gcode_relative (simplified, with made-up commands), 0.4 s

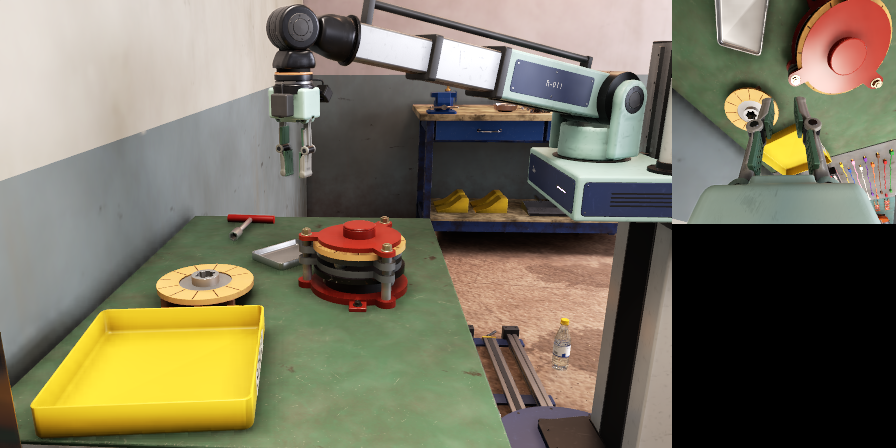R 671 339 211, 0 0 -100, -90 43 0, 24. Base. Camera 545 1320 401, 6 -96 -28, -100 -6 0

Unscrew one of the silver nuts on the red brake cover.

G91 G1 X-7.5 Y5.4 Z-27.0 A0.0 B0.0 C-2.2 S24.4
